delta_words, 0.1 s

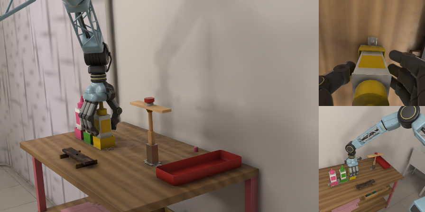R -240 433 1720, 0 100 0, -83 0 -56, 64, tips 0 -44 176, 30 42 178, 0 42 178, -30 42 178. Camera 516, -1 21 98, 100 5 0

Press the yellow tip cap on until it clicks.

R left 1 down 8 near 1 open 1t500500500i500501500m500500500r500500500
